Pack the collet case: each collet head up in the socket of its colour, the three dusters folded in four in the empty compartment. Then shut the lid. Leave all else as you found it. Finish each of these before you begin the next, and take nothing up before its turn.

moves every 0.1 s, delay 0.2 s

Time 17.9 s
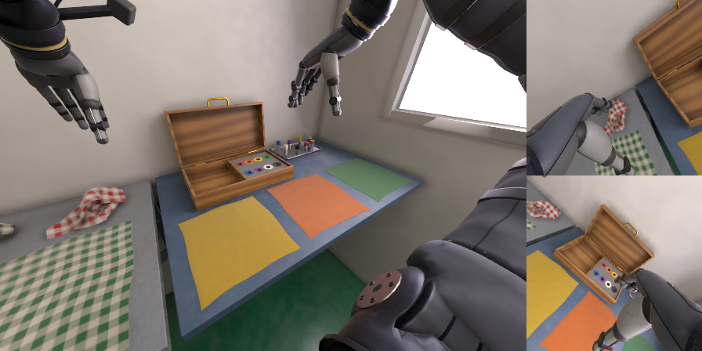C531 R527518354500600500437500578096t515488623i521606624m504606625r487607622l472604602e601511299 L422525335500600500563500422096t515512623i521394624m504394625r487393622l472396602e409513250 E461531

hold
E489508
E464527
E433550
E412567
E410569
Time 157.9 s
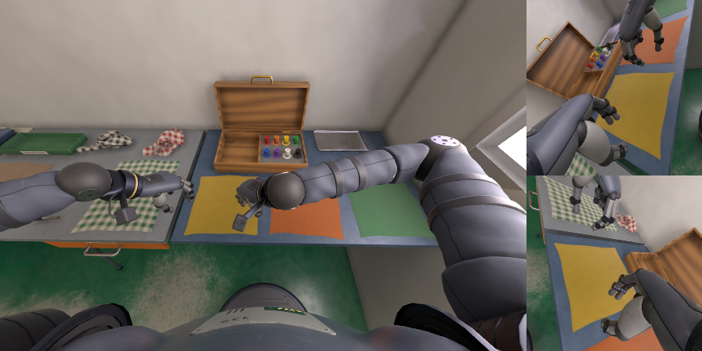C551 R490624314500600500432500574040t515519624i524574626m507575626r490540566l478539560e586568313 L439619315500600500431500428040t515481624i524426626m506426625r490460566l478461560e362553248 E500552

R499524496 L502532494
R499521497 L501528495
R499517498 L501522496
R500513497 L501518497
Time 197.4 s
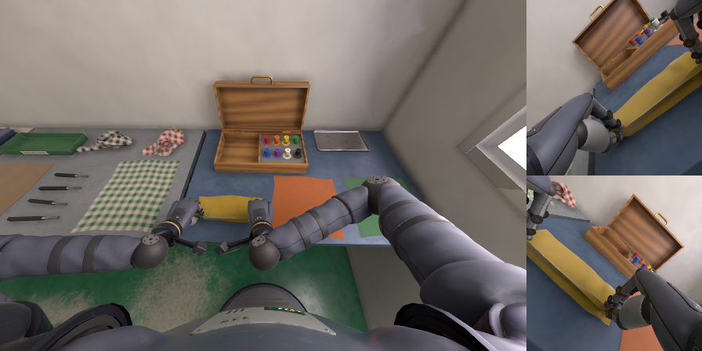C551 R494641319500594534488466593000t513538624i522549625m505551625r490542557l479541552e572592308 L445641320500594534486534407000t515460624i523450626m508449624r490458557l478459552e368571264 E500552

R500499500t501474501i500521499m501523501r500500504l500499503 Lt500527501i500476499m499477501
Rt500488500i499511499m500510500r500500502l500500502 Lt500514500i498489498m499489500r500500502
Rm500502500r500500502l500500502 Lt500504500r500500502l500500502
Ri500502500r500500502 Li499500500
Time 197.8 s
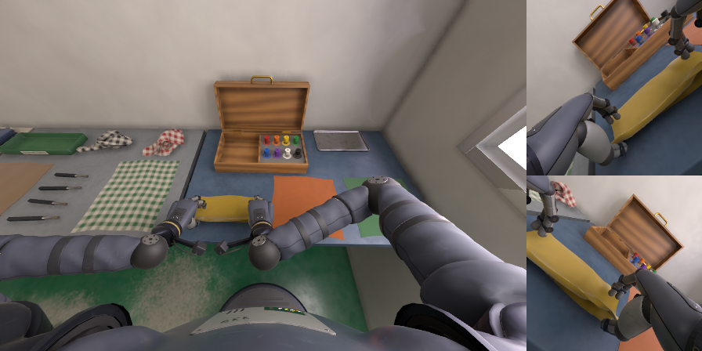C551 R494641319500594534488466593045t515516625i524574625m506578625r490540563l479539557e572592308 L444641320500594534486534407045t515483624i525423625m507423625r490460562l479461558e368571264 E500552

Rt500501500r500500502l500500502 Li500501501r500500502
Rr500500502 Lr500500502
L500499500
hold
R500499500 L500499500
hold
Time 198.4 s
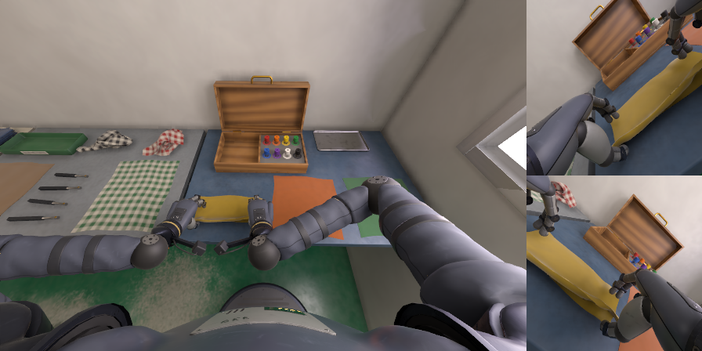C551 R494641319500594534488466593047t515516624i524577625m506578626r490540566l478539560e572592308 L444641320500594534486534407047t515485625i523422626m506422625r490460566l479461560e368571264 E500552

R500499500 L500499500
R500499500 L500498500
R500498500
R500497500 L500498500
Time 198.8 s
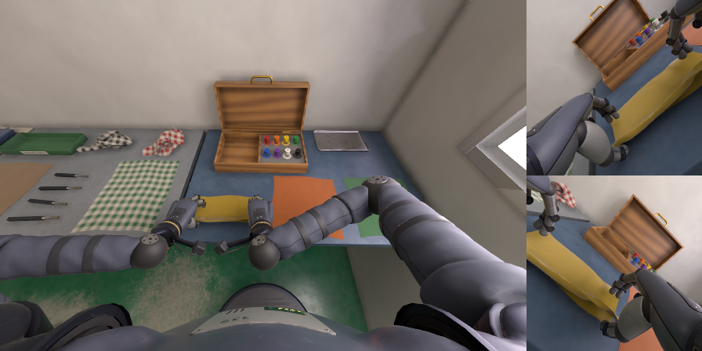C551 R494641319500594534488466593047t515516624i524577625m506578626r490540566l478539560e572592308 L444641320500594534486534407047t515485625i523423626m506422625r490460566l479461560e368571264 E500552

L500498500
hold
hold
R501496500t500498500i500502500m500501500 L501496501t500501500i500498500m500499500
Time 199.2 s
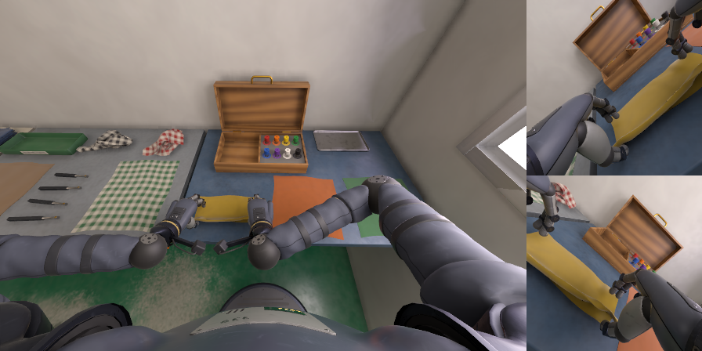C551 R494640319500594534488466593047t515516624i524577625m506578626r490540566l478539560e572592308 L444640320500594534486534407047t515485625i523423626m506422625r490460566l479461560e368570264 E500552

R501492501t500495500i500505500m500505500 L500492501t500505500i500495500m500495500
R500488502t500495500i500505500 L500487502
R500484504 L500484504
R500481506499499500500e502487506 L500482506499500500500
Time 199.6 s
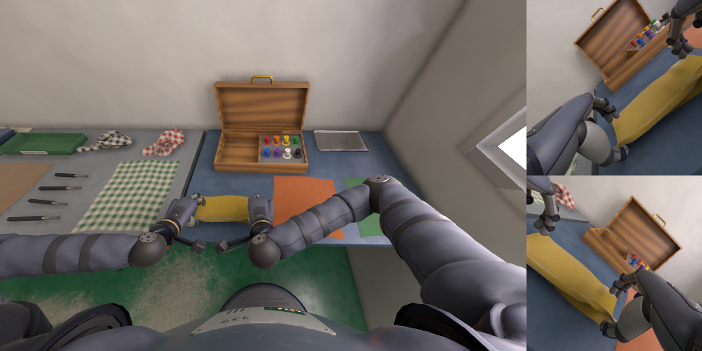C551 R494638320500594534488466593052t515513624i524580625m506581626r490540566l478539560e572591309 L444638320500594534486534407052t515487625i523420626m506419625r490460566l479461560e368569263 E500552

R500481508497498499500 L500481508497502500500
R500483510492496499500 L500484510492504501500
R501487510487494499500 L499487510487506502500
R501489510485493499500 L500488510486507502500
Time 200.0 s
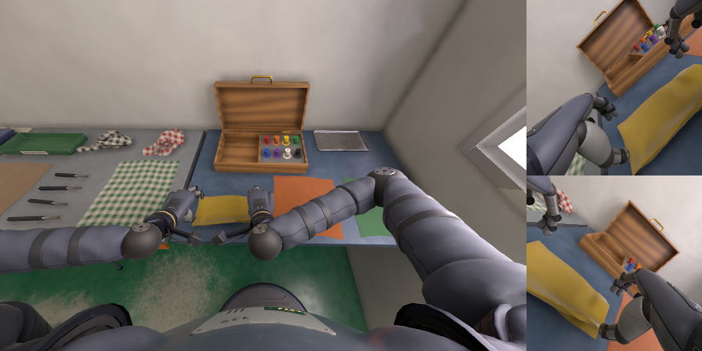C551 R494630322500595531486469594057t515511624i524583625m506583626r490540566l478539560e575585311 L444630323501595531484531406057t515489625i523418626m506417625r490460566l479461560e366564262 E500552

R500489511486493499500 L500489510486507501500
R500490510488494500500 L501490510487506501500
R500492508490495500500e509486502 L501492508489505501500
R500495506492497500500 L500495506492503500500e502490508
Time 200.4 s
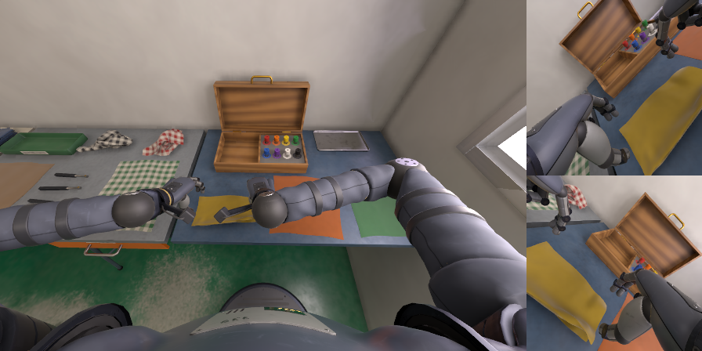C551 R494625326500599511476490597057t515511624i524583625m506583626r490540566l478539560e581579312 L444625327500599511474511404057t515489625i523418626m506417625r490460566l479461560e367558265 E500552

R500496505495498500500 L500497504495502500500
hold
L500500500
R500499500500500500500
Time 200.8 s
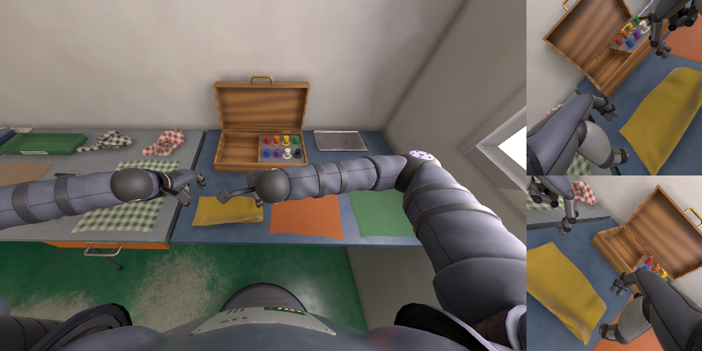C551 R494623328500600500472500596057t515511624i524583625m506583626r490540566l478539560e583575313 L444623329500600500469500405057t515489625i523418626m506417625r490460566l479461560e367556267 E500552

hold
hold
R500502499500499500500t500505500i500496500m500496500 L501502499500502500500t500495500i500504500m500504500
R499504499500498500500t500506500i500495500m500495500 L502504497500504500500t500494500m500505500
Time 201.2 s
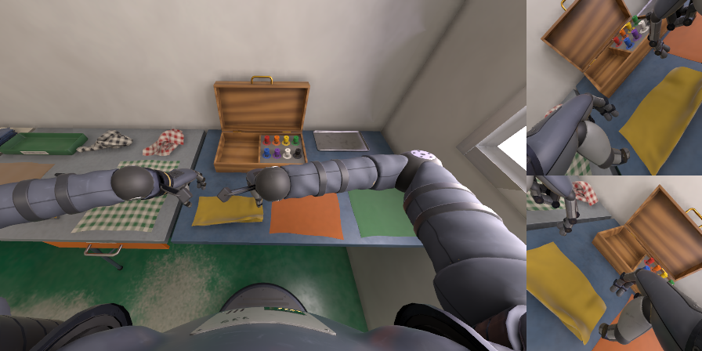C551 R494623328500600500472500596057t515511624i524583625m506583626r490540566l478539560e583575313 L444623329500600500469500405057t515489625i523418626m506417625r490460566l479461560e367556267 E500552

R498505499500496500500t500506500i500495500m500495500 L503507496500505500500t500494500i500505500
R497506499500495500500t500504500i500495500m500495500 L504508495500506500500t500495500i500505500m500505500
R496507498500495500500t500504500i500495500m500494500 L505509495500507500500t500496500i500506500m500505500
R496508497500495500500t500504500i500495500m500495500 L505509495500507500500t500496500i500506500m500505500
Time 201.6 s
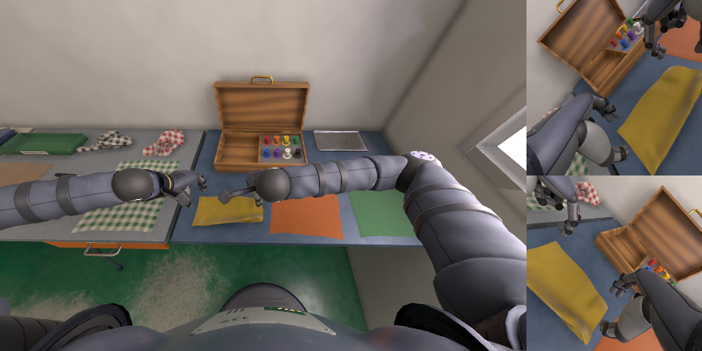C551 R494625328500600500467500595046t515517624i524578625m506578626r490540566l478539560e583576312 L445626328500600500464500407047t515484625i523422626m506422625r490460566l479461560e367557267 E500552

R496509497500494500500t500504500i500496500m500494500 L504510495500507500500t500496500i500506500m500505500
R496509498500492500500t500504500i500496500m500494500 L504510495500508500500t500496500i500506500m500505500
R496510498500491500500t500504500i500496500m500494500 L503510496500508500500t500495500i500507500m500505501
R496511497500492500500t500504500i500496500m500494500 L503510496500507500500t500495499i500507499m500505500
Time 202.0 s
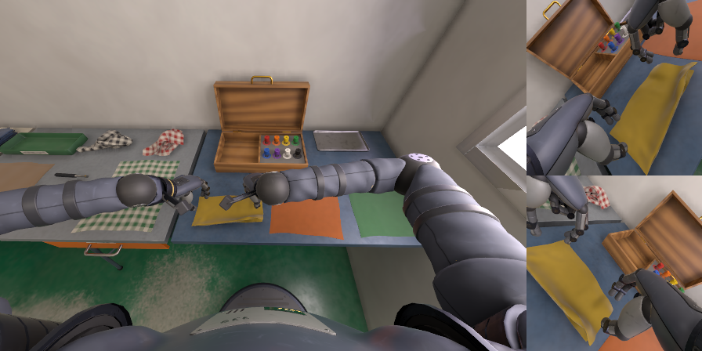C551 R492628327500600500459500591035t515521624i524572625m506571626r490540566l478539560e583578312 L447630325500600500454500411035t515479625i523430626m506428625r490460566l479461560e368558267 E500552

R496512496500494500500t500504500i500496500m500494500 L503510495t500495500i500507500m500505500
R496513495500496500500t500505500i500496500m500494500 L502510495t500495500i500506500m500506500
R497515495t500505500i500496500m500494500 L501510495i500505500m500505500
R498514495t500505500i500496500m500494500 L501510495t499495500i500506500m500505500
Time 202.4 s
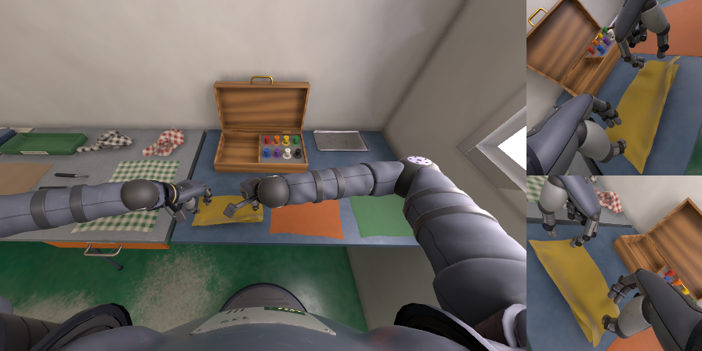C551 R490633325500600500450500586025t515526624i524567625m506563626r490540566l478539560e583580311 L448634323500600500447500415022t515473624i523438626m506434625r490460566l479461560e368559268 E500552

R499512496t500505500i500496500m500494500 L501511495t499495500i500506500m500506500
R499510496t500505500i500496500m500494499 L501511496t500495500i500506500m500505500
R500508497t500505500i500496500m500494499e500502500 L501509496t500495500i500506500m500506500
R500506497t500505500i500495500m500495500 L500508496t500495500m500506500
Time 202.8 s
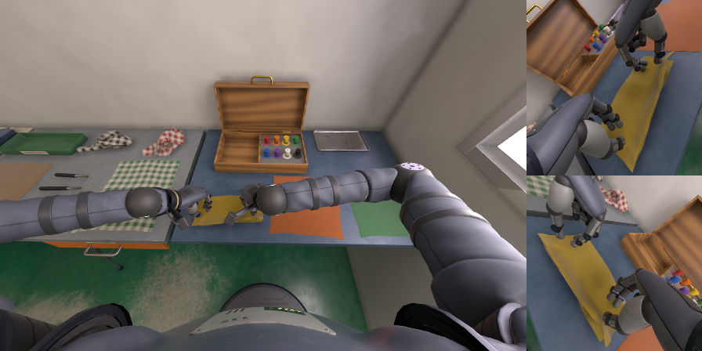C551 R489639324500600500449500586013t515532625i524562625m506556626r490540566l478539560e582584310 L449639321500600500447500415010t515468625i524445626m506441626r490460566l479461560e368562268 E500552

R500503495t499505500i500495500m500495500 L500506494t500495500m500506500
R500503491t499505500i500495500m500495500 L500504493t500495500
R500503489t500505500i500495500 L500502491t500495500
R500503489t500506500i500495500 L500502490t500498499i500501499m500502499
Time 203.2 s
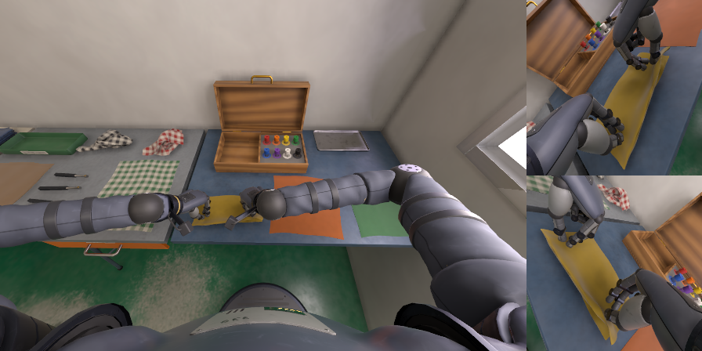C551 R489641322500600500449500586001t515537625i524556625m506550625r490540566l478539560e582584309 L449642319500600500447500415000t515462625i524450626m506448626r490460566l479461560e368563267 E500552

R500503489t500507500i500495500 L500503490t501493497i499503498m500504498r500500499l500500499
R500504489t500507499i500494499 L500505490t501490496i499505498m500505497r500500497l501500497
R500505489i500498500m500497499 L500505491t501486495i498509497m499507497
R500505490t500510496i499495498m499494497r500500499l501500499 L500505491m499507497r500500497
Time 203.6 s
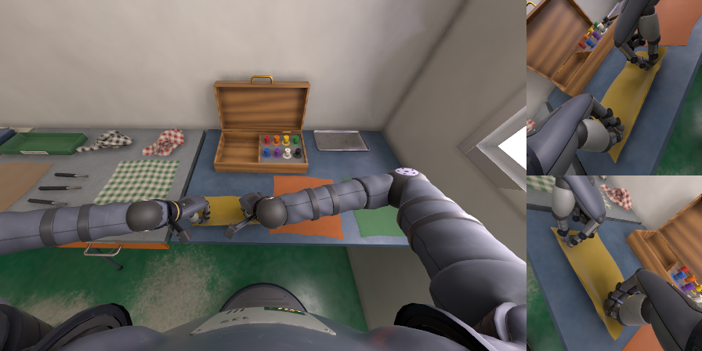C551 R489643317500600500449500586000t515541626i524551626m507549626r490540566l478539560e582587308 L449643315500600500447500415000t515459624i524450625m506450625r490460565l479461559e367564265 E500552

R500504490t501515495i498493497m499492496r500500497l501500497 L500503491r500500497l501500497
R500504489t501519494i497492497m498490495 L500502490
R500503488t502519494r500500497e499503499 L500501490r500500497
R500502488r500500497l501500498e498501500 L499501489r500500497l500500498
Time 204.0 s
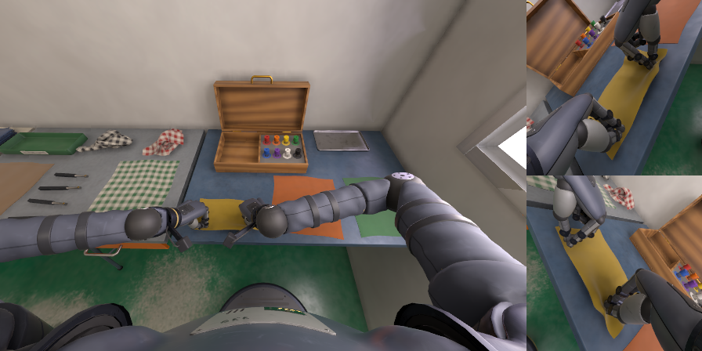C551 R489644313500600500449500586000t515542625i524547625m507549626r490540565l479539559e581589308 L449645312500600500447500415000t515458624i524452625m505452625r490460562l479461556e367564264 E500552

R500502489i498493497l501500498 L499501490l500500498
R500502488r500500497l500500498 L500501490r500499497l500499498
R501502488r500500497l500500498 L500501490
R501502488l500500498 L500501490l500499499
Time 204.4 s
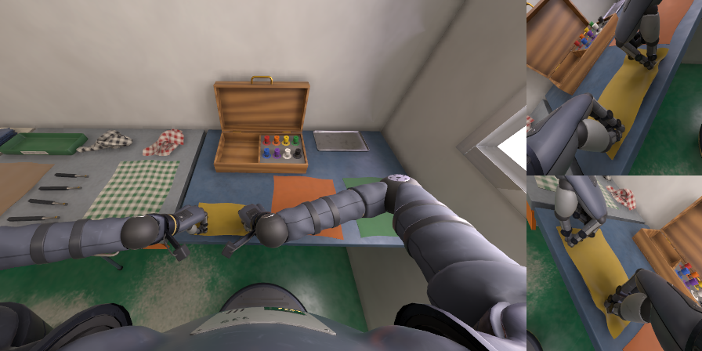C551 R489645308500600500449500586000t514545625i524549625m504548626r490540561l479539555e580591307 L449645307500600501447500415000t515458624i524452625m505452624r491460558l479461553e366564261 E500552

R500502490r500501497l500501498 L500501492r499499499l500499499
R500502493l500501498 L500501494
Lr499499499l500499499
Rr499501499l500501499 Lr500498499
